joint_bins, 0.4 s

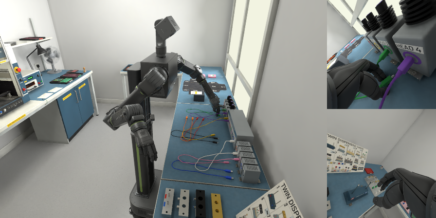R joints -45 21 84 132 52 -72 18, 182 -600 1161, 25 -17 -95, 60 -75 29, 25, tips 12 20 105, 20 58 105, 5 58 105, -8 33 55, -18 32 50. L joints 46 55 -96 76 30 -63 139, 436 463 812, 9 -1 -100, -13 -99 0, 22, tips 13 -21 104, 20 -57 105, 5 -56 105, -8 -33 55, -18 -33 50. Torso joints 883. Base. Camera 398 -1176 1698, -24 85 -46, 96 27 -1

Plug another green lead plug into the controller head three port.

128 128 128 128 128 128 128 79 128 128 128 128 128 128 128 128 128 128 128 128 128 128 128 128 128 128 128 128 128 127 49 128 125 128 128 132 128 129 132 128 128 128 128 128 128 128 128 128 128 128
